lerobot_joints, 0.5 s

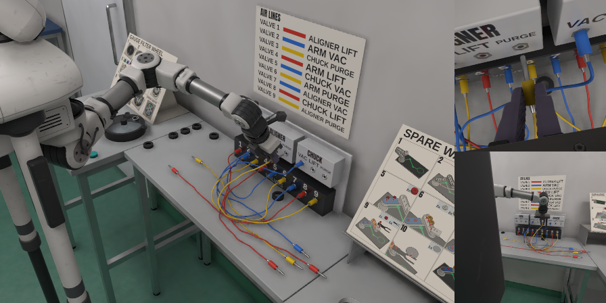R joints -22 103 95 107 109 77 -84, 765 -260 159, 50 -5 -87, -10 -100 0, 12. Torso joints 687. Camera -101 -963 917, 57 60 -55, 72 -69 -1
{"j1.pos": -22.4, "j2.pos": 103.3, "j3.pos": 94.9, "j4.pos": 107.1, "j5.pos": 108.7, "j6.pos": 76.7, "j7.pos": -83.5, "grip.pos": 11, "t1.pos": 687.3}

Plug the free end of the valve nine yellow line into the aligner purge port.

{"j1.pos": -20.8, "j2.pos": 102.5, "j3.pos": 95.5, "j4.pos": 101.1, "j5.pos": 108.4, "j6.pos": 75.2, "j7.pos": -79.3, "grip.pos": 0, "t1.pos": 687.3}
